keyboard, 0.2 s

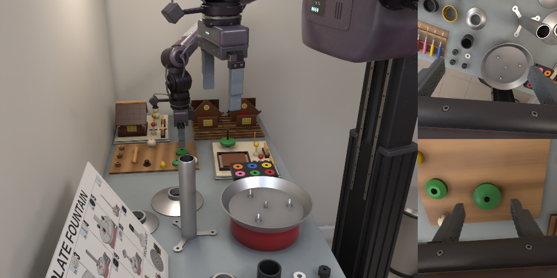R -97 604 1252, 0 100 0, -10 0 100, 60. L 20 238 688, 0 100 0, -36 0 93, 110. Base. Camera 665, 0 43 90, 100 0 0

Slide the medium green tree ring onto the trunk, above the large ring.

R> f10
